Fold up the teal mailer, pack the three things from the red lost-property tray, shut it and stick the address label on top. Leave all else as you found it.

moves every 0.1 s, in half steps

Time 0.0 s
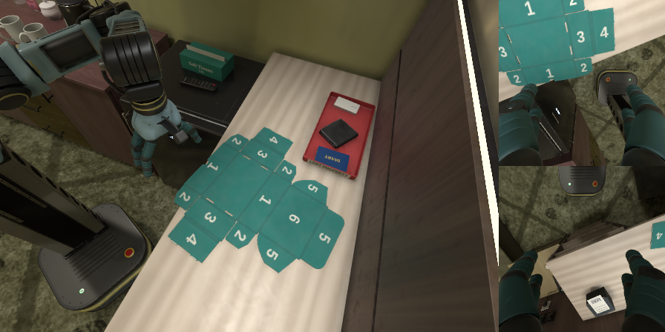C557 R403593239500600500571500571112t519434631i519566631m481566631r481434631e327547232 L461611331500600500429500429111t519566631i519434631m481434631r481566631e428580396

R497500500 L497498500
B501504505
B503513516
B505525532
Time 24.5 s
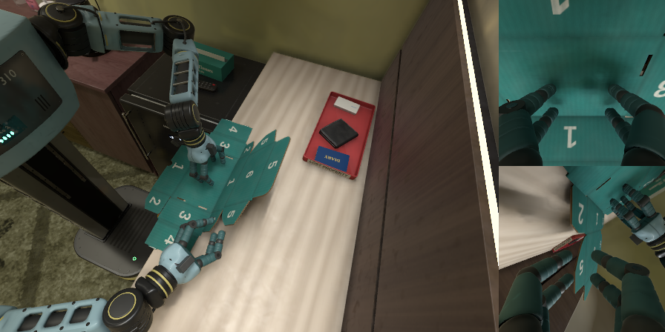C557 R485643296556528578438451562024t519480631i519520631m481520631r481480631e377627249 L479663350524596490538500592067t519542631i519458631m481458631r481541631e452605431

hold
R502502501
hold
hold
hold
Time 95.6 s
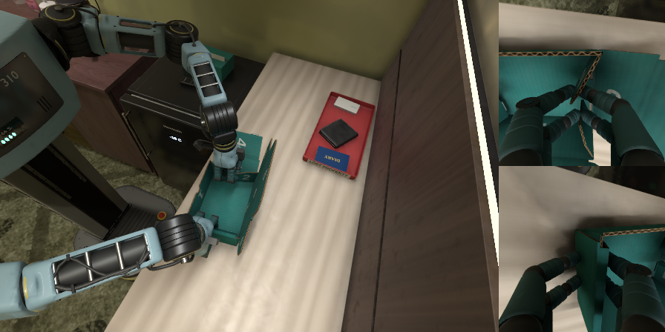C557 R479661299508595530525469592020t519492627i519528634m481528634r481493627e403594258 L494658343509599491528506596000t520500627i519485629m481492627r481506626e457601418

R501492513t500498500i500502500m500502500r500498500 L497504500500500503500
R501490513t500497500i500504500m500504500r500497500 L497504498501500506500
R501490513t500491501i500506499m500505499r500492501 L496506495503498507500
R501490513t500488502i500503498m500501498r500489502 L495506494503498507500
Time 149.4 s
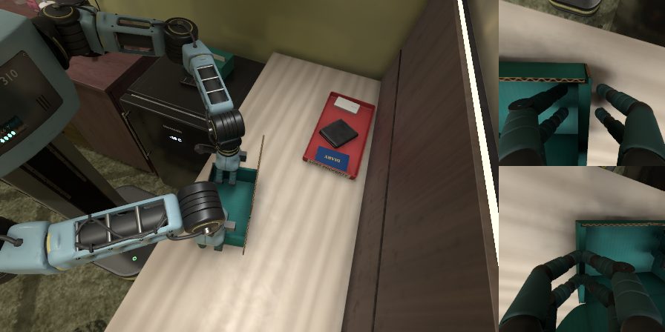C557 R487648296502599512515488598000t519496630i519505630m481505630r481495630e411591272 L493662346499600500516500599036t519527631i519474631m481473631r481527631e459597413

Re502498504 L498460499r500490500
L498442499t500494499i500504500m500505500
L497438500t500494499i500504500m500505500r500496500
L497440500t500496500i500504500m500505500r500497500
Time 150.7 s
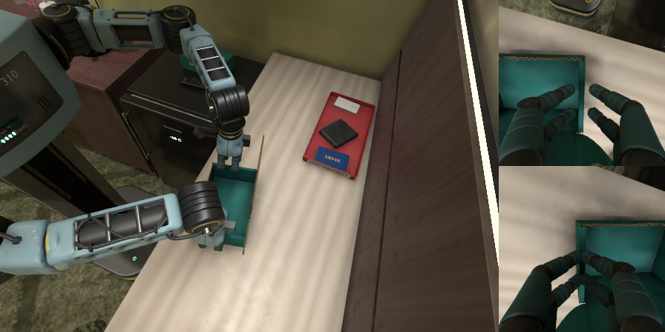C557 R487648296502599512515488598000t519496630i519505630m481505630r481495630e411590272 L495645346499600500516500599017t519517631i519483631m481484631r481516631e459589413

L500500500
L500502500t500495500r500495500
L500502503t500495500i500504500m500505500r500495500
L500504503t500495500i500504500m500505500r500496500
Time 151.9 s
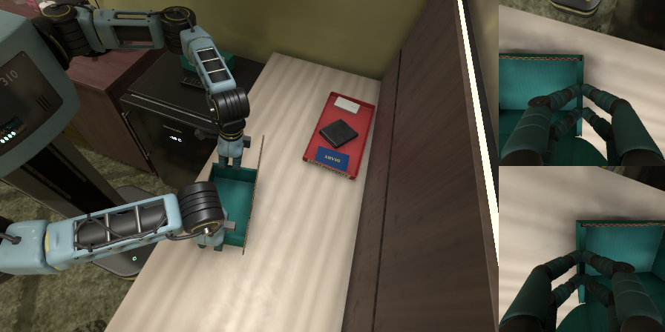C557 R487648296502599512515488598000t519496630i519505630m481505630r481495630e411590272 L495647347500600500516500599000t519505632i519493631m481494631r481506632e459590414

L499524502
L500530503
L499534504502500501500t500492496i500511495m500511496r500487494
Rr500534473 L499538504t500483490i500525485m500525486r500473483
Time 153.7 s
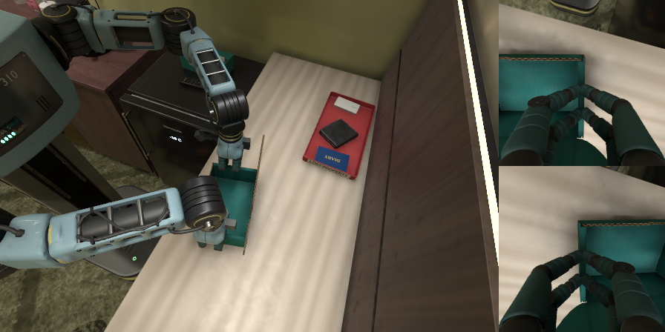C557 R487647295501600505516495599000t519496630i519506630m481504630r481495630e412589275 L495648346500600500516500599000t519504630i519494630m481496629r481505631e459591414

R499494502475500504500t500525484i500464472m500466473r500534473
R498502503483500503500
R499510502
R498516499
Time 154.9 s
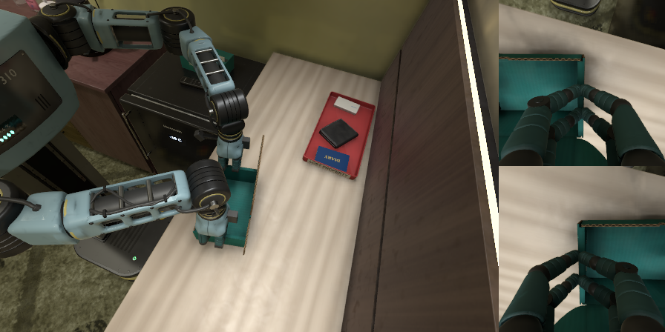C557 R487649296500600493516507598000t519492631i519503626m481502626r481490631e414590282 L495648346501600499516501599000t519503630i519494630m481495630r481505631e459591413

R502502497500500500500t500507498 L502502497500500500500
Rt500508498i500498502m500499502r500509496
Rr500509497
Rt500508497i500496500m500496500r500510496
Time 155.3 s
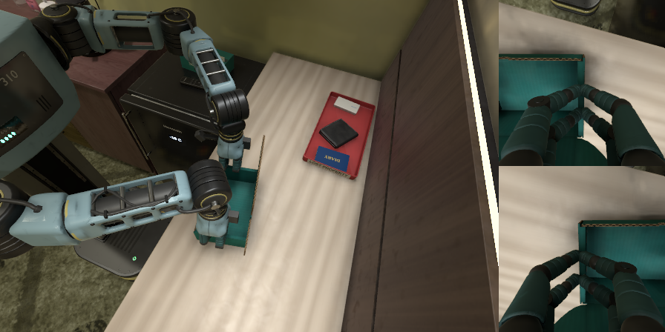C557 R487648296499600493516507598000t519493632i519503627m481503628r481491631e413590282 L495648346501600499516501599000t519504630i519494630m481496630r481505631e459591414

R498506499t500509496i500494499m500495499r500512496
Rt500510496i500492498m500493498r500513495
R498498499t500509496i500494498m500495498r500512495 L498494499t500480488i500530479m500531479r500468477
R498480499t500501498i500503501m500504501r500503497 L498476499t500506501i500503498m500504498r500495497
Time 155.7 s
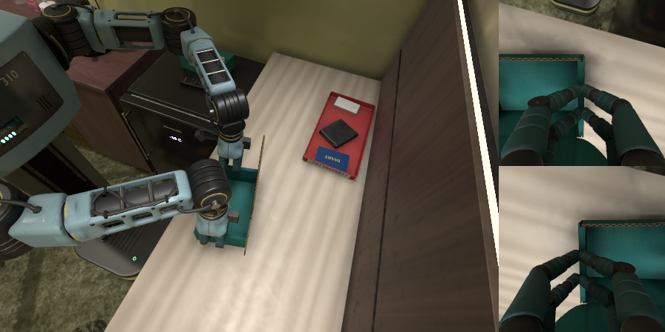C557 R487648296499600493516507598000t519493632i519503628m481502628r481491631e413589282 L495648346501600499516501599000t519504630i519494630m481496630r481505631e459591414

R493462493504502498500t500491499i500513502m500514502r500493499 L501464506502502501500t500538505i500462505m500462505r500538504
R481450482510506497500t500487500i500516503m500517503r500488500 L505464521502508501500t500553502i500448503m500445502r500553501
R468442465515512496500i500514502m500514502r500488501 L513472541502514501500i500448500m500447500r500552499
R459434451522516493500t500493500 L521478557502520501500t500527496
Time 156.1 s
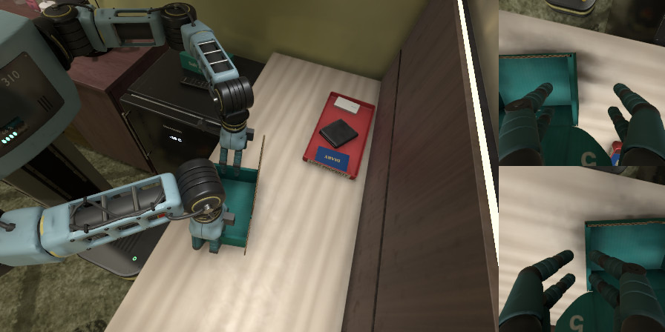C557 R486641294501600497520502598019t519482631i519517631m481517631r481483631e411586274 L497642349500600500520500598081t519550634i519453635m481453635r481547635e459588416

R453424439527520493500e446472393 L530478575502526504500
R446414432531522490500e434474389 L537474593504532505500
R443410428533524492500 L542470603505536506500
R444412431533524492500 L543468609505538506500
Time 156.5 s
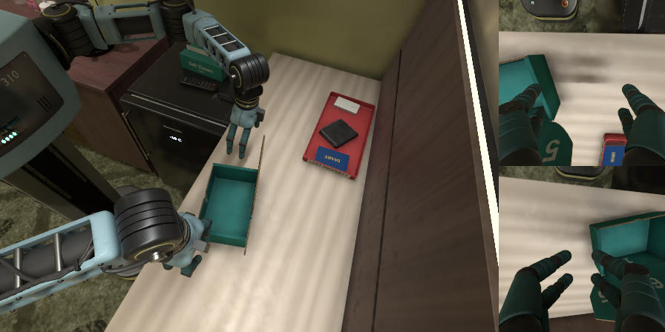C557 R477625281508598516533482593025t519479631i519521631m481521631r481479631e400582254 L504637366497600502540500592106t519561632i519439631m481439631r481561631e457587424

R451422438529522494500 L544468610505538506500
R462440451523516495500 L546468611504538505500
R473460466515510496500 L545468613505538503500
R484480484 L545468613505540503500
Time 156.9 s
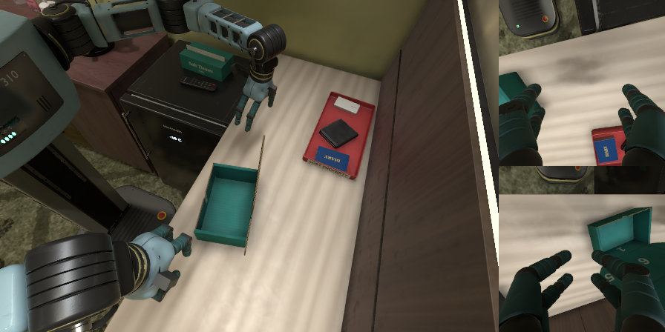C557 R471615273514595528540469586025t519479631i519521631m481521631r481479631e390581244 L512632386494600505560500580106t519561632i519439631m481439631r481561631e455585430

R492492494503502500500 L544470610507538505500
L542472603507536505500
L536474587505530503500
L527480566503524502500
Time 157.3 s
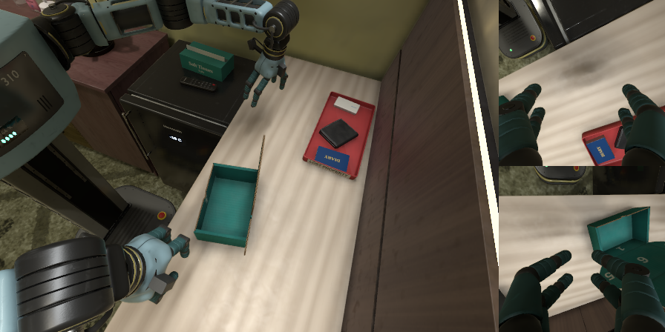C557 R471614273514595528541469586025t519479631i519521631m481521631r481479631e389581243 L520627403492599508575500566106t519561632i519439631m481439631r481561631e454583431

L516486543503516502500
R497498500 L507492522
hold
hold
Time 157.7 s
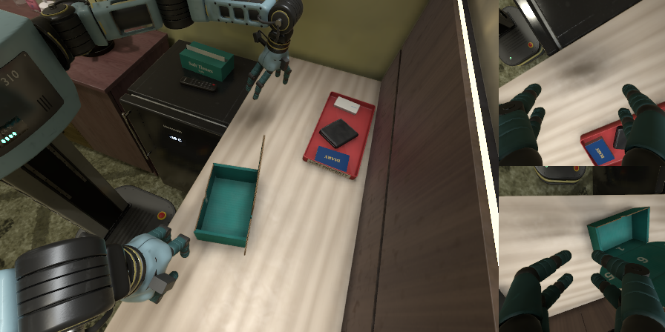C557 R471614273514595528541469586025t519479631i519521631m481521631r481479631e390581243 L521626408492599510579500562106t519561632i519439631m481439631r481561631e455582430

L496498499501500498500
hold
hold
hold
L498500499
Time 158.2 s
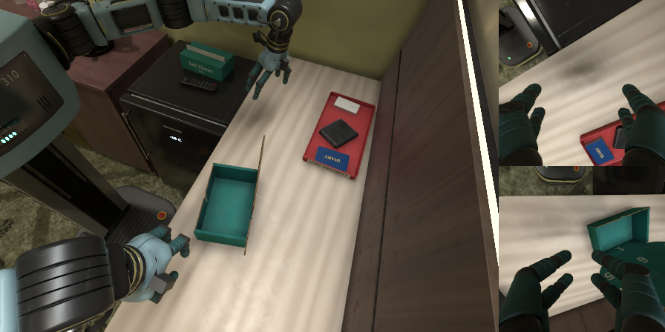C557 R471614273514595528541469586025t519479631i519521631m481521631r481479631e390581243 L521626408492599510579500562106t519561632i519439631m481439631r481561631e455582430

hold
R496500499
R494500498
hold
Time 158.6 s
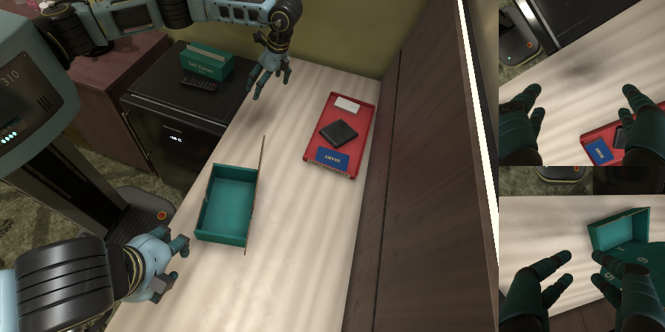C557 R470614273514595528541469586025t519479631i519521631m481521631r481479631e389581243 L522626408492599510579500562106t519561632i519439631m481439631r481561631e455582430

hold
hold
hold
B507504499
B518511497
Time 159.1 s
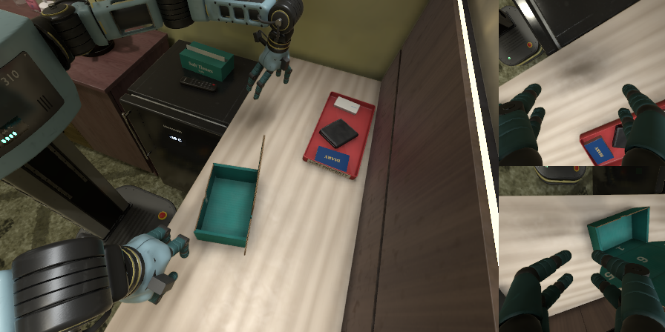C557 R471613273514595528541468586025t519479631i519521631m481521631r481479631e390581243 L523625407493599510579499561106t519561632i519439631m481439631r481561631e456582430

B530518494
B537521493
B538522493
B532519494
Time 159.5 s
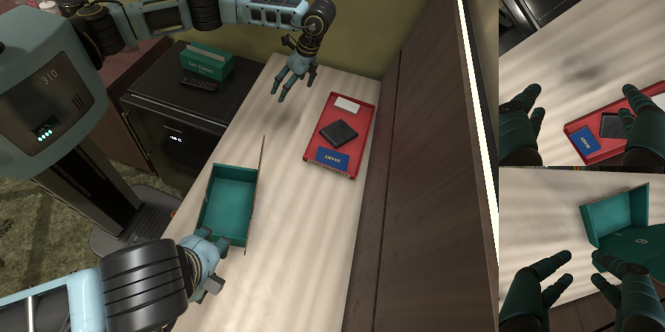C557 R490615273514595528543469585025t519479631i519521631m481521631r481479631e405581245 L544627406492599510580500560106t519561632i519439631m481439631r481561631e474582430

B520512496
hold
B500500500
B500500500
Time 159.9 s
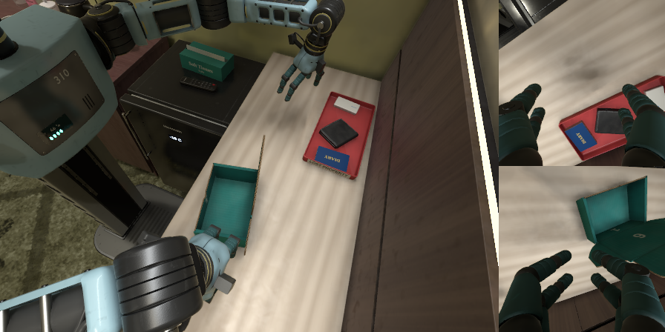C557 R491614273515595528543469585025t519479631i519521631m481521631r481479631e409581245 L546626406493599510580500559106t519561632i519439631m481439631r481561631e480582431

B502501500
B504502499
B505503499
L497498500 B505504499
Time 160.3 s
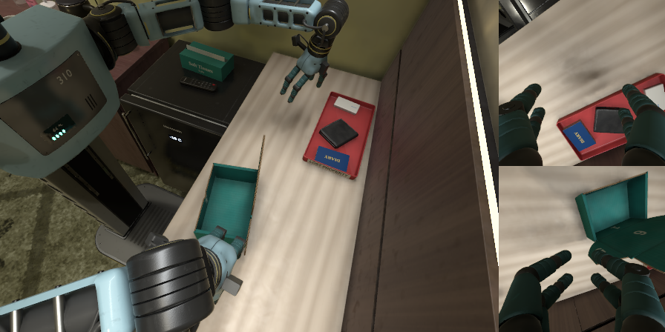C557 R494614273514595528543469584025t519479631i519521631m481521631r481479631e411581246 L549627406492599510581500559106t519561632i519439631m481439631r481561631e482582430

B505504499
B506503499
B507504499
B508504499
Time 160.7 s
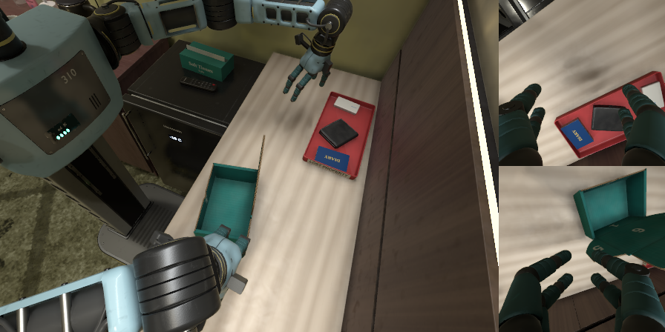C557 R496614273515595528544469584025t519479631i519521631m481521631r481479631e414581246 L551626406493599510581500559106t519561632i519439631m481439631r481561631e485582431

B508505498
B509505498
B509505498
B509505499
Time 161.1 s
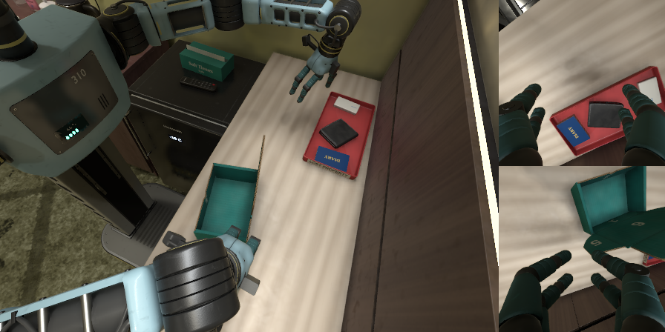C557 R500614273515595528544469584025t519479631i519521631m481521631r481479631e418581246 L556626405493599510581500559106t519561632i519439631m481439631r481561631e490582430

B509506499
B509506498
B509505498
B509505498
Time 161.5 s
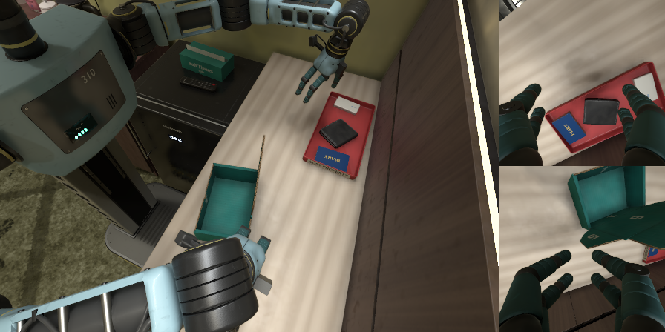C557 R504614273515595527544469584025t519479631i519521631m481521631r481479631e422581246 L561626405493599510581500558106t519561632i519439631m481439631r481561631e495582430

B509505498
L496498499 B509505498
B508505499
B508505499
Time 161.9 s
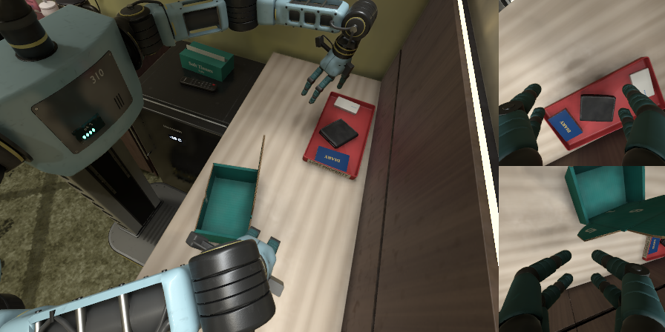C557 R508614273515595527545469584025t519479631i519521631m481521631r481479631e425581247 L566626405493599511582500558106t519561632i519439631m481439631r481561631e499582430

R497498500 B507505499
B507504499
B506503499
B505503499
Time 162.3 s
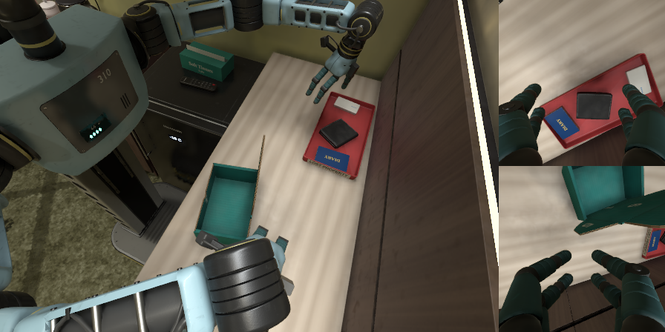C557 R511614273515595527545469584025t519479631i519521631m481521631r481479631e429581247 L569626405493599510582500558106t519561632i519439631m481439631r481561631e503582431

B504503499
B504502499
B503502499
B502501499
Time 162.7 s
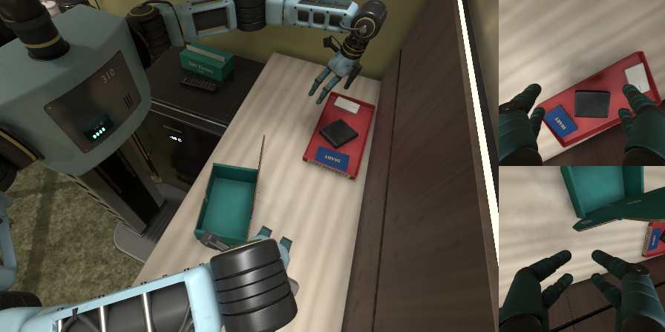C557 R513614273515595527545469583025t519479631i519521631m481521631r481479631e430581247 L571626404493599511582500557106t519561632i519439631m481439631r481561631e505582430

hold
hold
B501501500
hold
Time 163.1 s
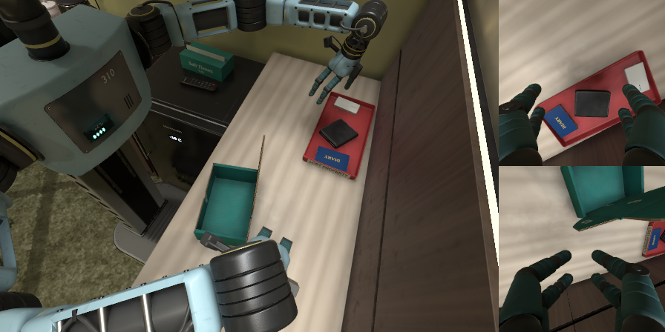C557 R513614273515595527545469583025t519479631i519521631m481521631r481479631e430581247 L571626404493599511582500557106t519561632i519439631m481439631r481561631e506582430

B502501500
B502501500
B503502500
B503502499
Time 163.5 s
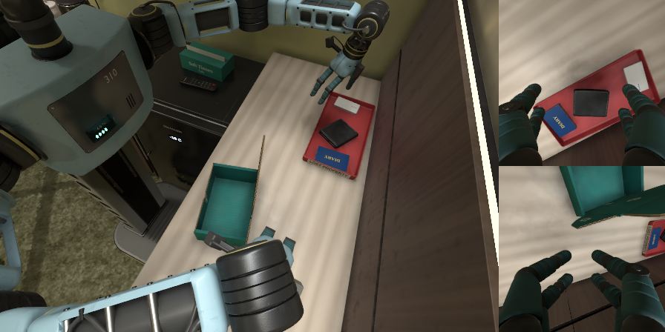C557 R514614273515595527545469583025t519479631i519521631m481521631r481479631e432581247 L572626404493599511582500557106t519561632i519439631m481439631r481561631e507582430

B504502499
B504502499
B504503499
B504503499
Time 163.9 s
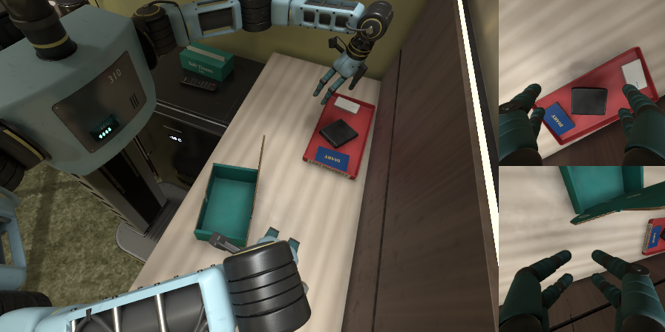C557 R516614272515595527546469583025t519479631i519521631m481521631r481479631e433581247 L574626404493599511582500557106t519561632i519439631m481439631r481561631e509582430

B505503499
B505502500
B504502500
B504503499
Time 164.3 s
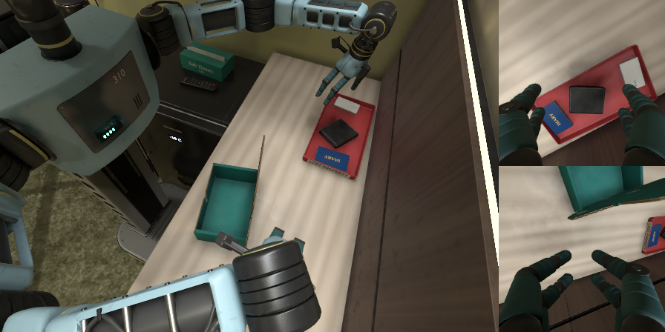C557 R518614272515595527546469583025t519479631i519521631m481521631r481479631e435581247 L577626404493599511582500557106t519561632i519439631m481439631r481561631e511582430

B504504498
B498499500
B492496501
B490494502
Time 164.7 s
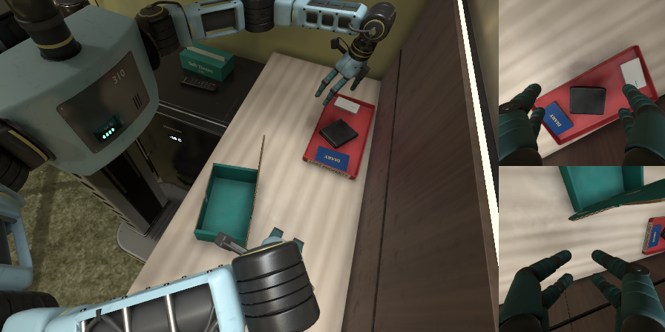C557 R517614273515595527546469583025t519479631i519521631m481521631r481479631e434581247 L575627404493599511582500557106t519561632i519439631m481439631r481561631e510582430

hold
hold
hold
hold
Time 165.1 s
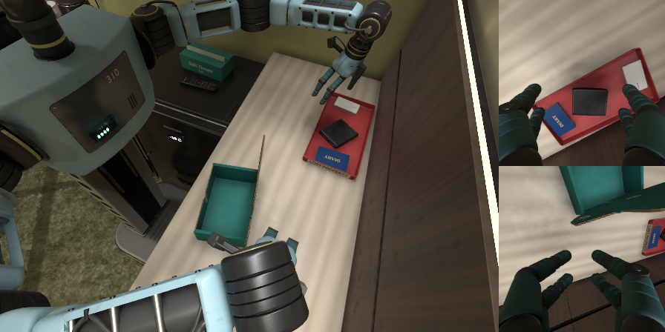C557 R516614272515595527546469583025t519479631i519521631m481521631r481479631e433581247 L574626404493599511582500557106t519561632i519439631m481439631r481561631e508582430

hold
hold
hold
hold
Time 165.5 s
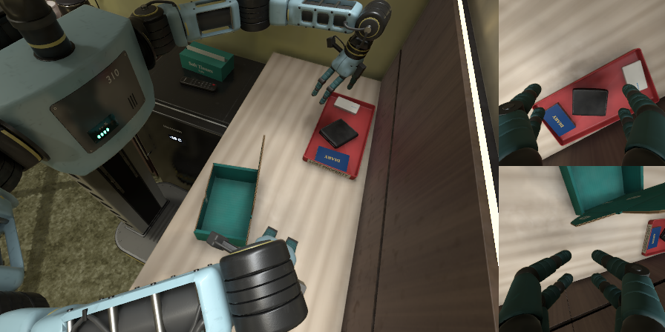C557 R515614273515595527545469583025t519479631i519521631m481521631r481479631e433581247 L573626404493599511582500557106t519561632i519439631m481439631r481561631e508582430

hold
hold
hold
hold
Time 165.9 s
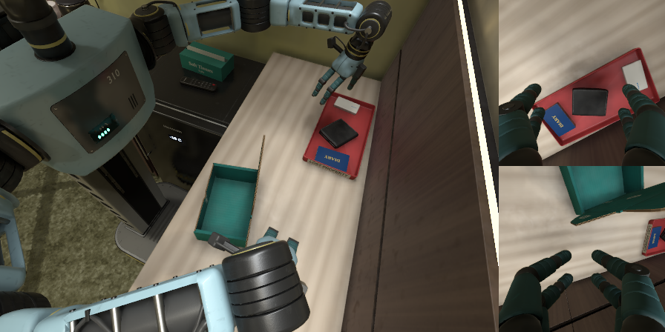C557 R515614272515595527545469583025t519479631i519521631m481521631r481479631e433581247 L573626404493599511582500557106t519561632i519439631m481439631r481561631e508582430

hold
hold
L503510495500480497500t500499500i500501500m500501500r500499500
L510520490499460494500t500497501i500506502m500506502r500494502
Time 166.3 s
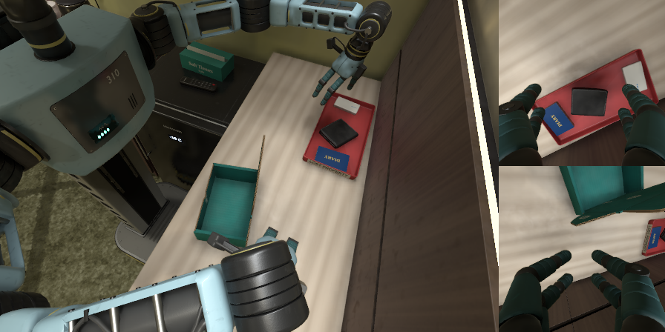C557 R515614272515595527545469583025t519479631i519521631m481521631r481479631e433581247 L574627404493599510578499562105t519560632i519439631m481439631r481561631e508582430

L513530485499444494500t500500499i500501500m500501500r500499500
L516534482499436492500t500496501i500507502m500507502r500493502
L516538482499432492500t500492501i500513502m500513502r500487502
L517536483499432492500t500501500i500498499m500498499r500502499
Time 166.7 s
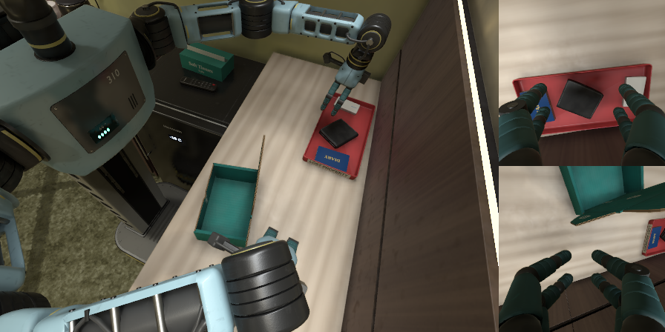C557 R515614272515595527545469583025t519479631i519521631m481521631r481479631e433581247 L577633401494600507549497587090t519555633i519448633m481448633r481552633e509584426

L517536483499432492500
L517536483497432490500
L516538482497430490500
L516538482499432492500
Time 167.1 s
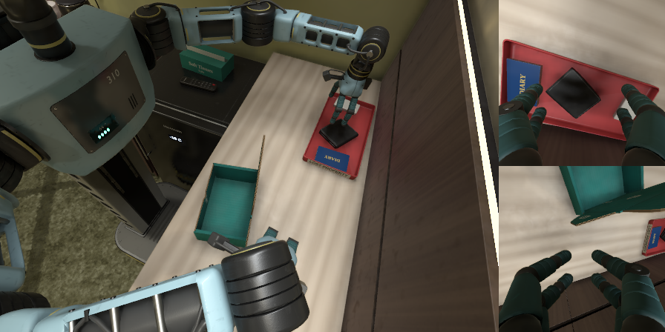C557 R515614272515595527545469583025t519479631i519521631m481521631r481479631e433581247 L581640397497600504509497600103t519560632i519441631m481440631r481559631e510587422

L516536482499432492500
L517536480499432492500
L516536482499432492500
L516536482499434492500
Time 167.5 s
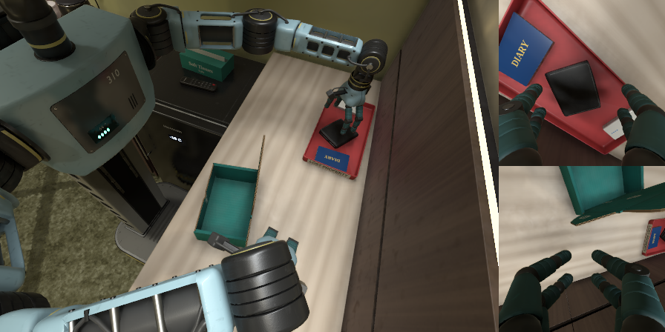C557 R515614272515595527545469583025t519479631i519521631m481521631r481479631e433581247 L584646394499600502473498596103t519560632i519440631m481440631r481560631e511590417

L513530485499442492500
L510524490500454493500
L505514493499472494500
hold
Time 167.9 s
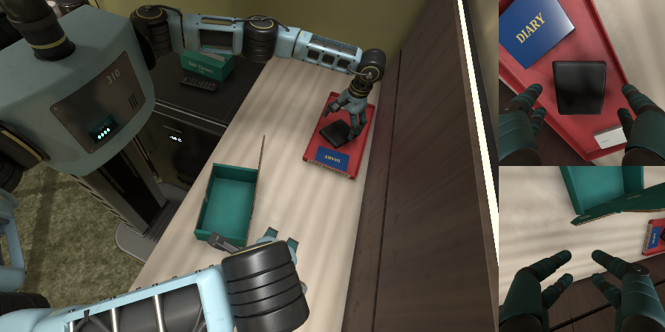C557 R515614272515595527545469583025t519479631i519521631m481521631r481479631e433581247 L587651392502600502446499584103t519560632i519440631m481440631r481560631e511592412

hold
L494498501
L494498501500500500500
hold
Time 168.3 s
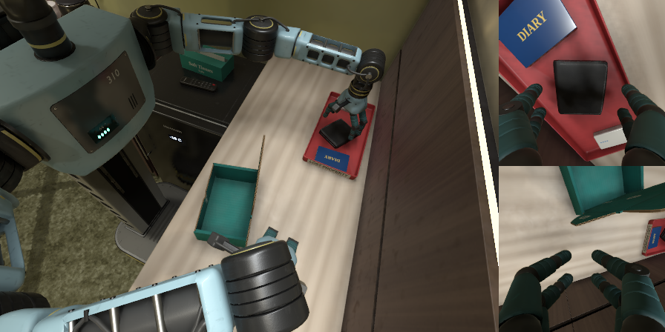C557 R515614272515595527545469583025t519479631i519521631m481521631r481479631e433581247 L587651392503600502444500583103t519560632i519440631m481440631r481560631e511592412

hold
hold
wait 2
L494514498
L493530495500498500500
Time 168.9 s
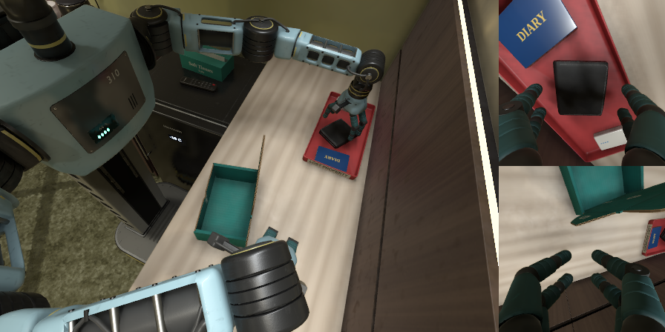C557 R515614272515595527545469583025t519479631i519521631m481521631r481479631e433581247 L587653392503600502444500583103t519560632i519440631m481440631r481560631e511593412

L495538494
L495536497
L494532498
L494530501501500498500
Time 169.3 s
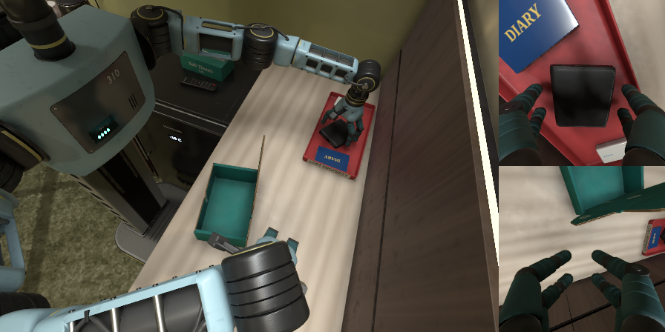C557 R515614272515595527545469583025t519479631i519521631m481521631r481479631e433581247 L587659391503600502444500583103t519560632i519440631m481440631r481560631e511596409

L494528501
L494526501
hold
L493508500
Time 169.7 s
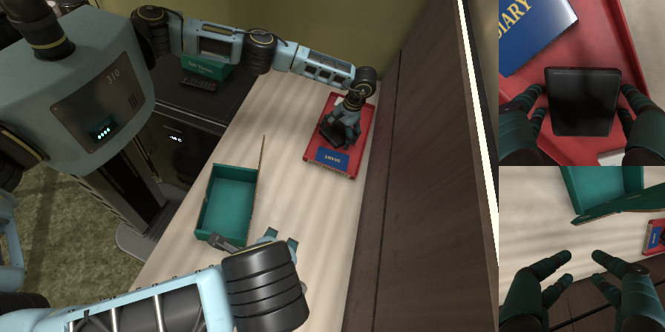C557 R515614272515595527545469583025t519479631i519521631m481521631r481479631e433581247 L587664391503600502444500583103t519560632i519440631m481440631r481560631e511598406

hold
hold
hold
hold
Lt500495500i500506500m500505500r500494500
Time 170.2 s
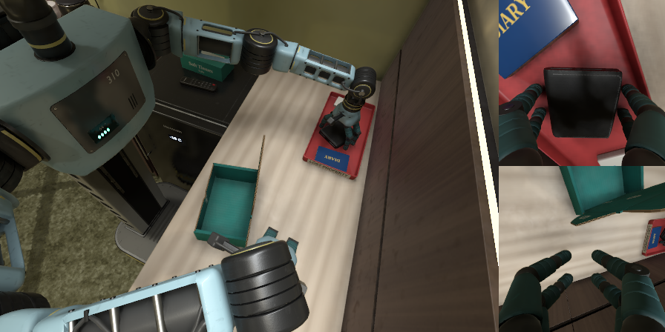C557 R515614272515595527545469583025t519479631i519521631m481521631r481479631e433581247 L587664391503600502444500583103t519560632i519440631m481440631r481560631e511598406

Lt500489500i500512500m500511500r500488500
Lm500511500r500488500
Lt500490500i500511500m500511500r500489500
Lt500497500i500508501m500507501r500493501
Lt500485501i500526501m500526501r500475501
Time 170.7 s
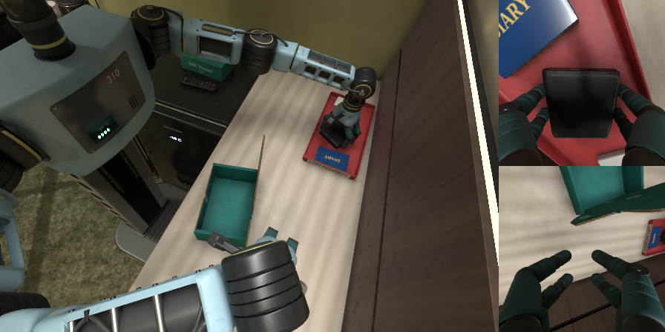C557 R515614272515595527545469583025t519479631i519521631m481521631r481479631e433581247 L587664391503600502444500583086t519551631i519449631m481448631r481551631e511598406

Lt500474499i500543495m500543496r500458495
Lt500470499i500546493m500546494r500453493
Lt500471498m500544493
Lr500455492
Li500544492
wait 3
L492494501
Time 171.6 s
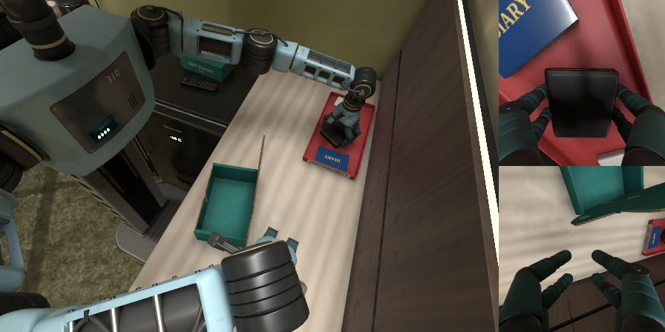C557 R515614272515595527545469583025t519479631i519521631m481521631r481479631e433581247 L587664391503600502444500583080t519548632i519452632m481452632r481548632e511598406

L494478501
L494460501
L494448501
L489446502500502500500
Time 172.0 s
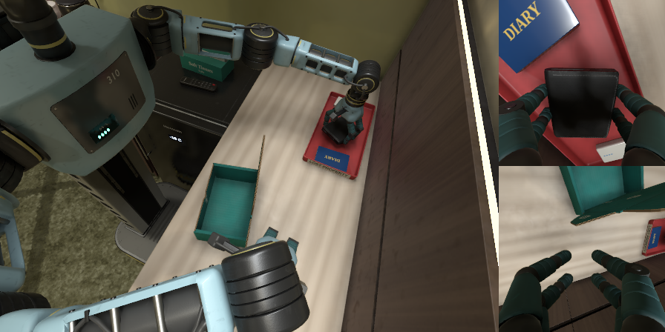C557 R515614272515595527545469583025t519479631i519521631m481521631r481479631e433581247 L588658391503600502444500583080t519548632i519452632m481452632r481548632e511596409

L473452500499512502500
L453458501499524502500
L432466503498536503500
L419474504498542503500
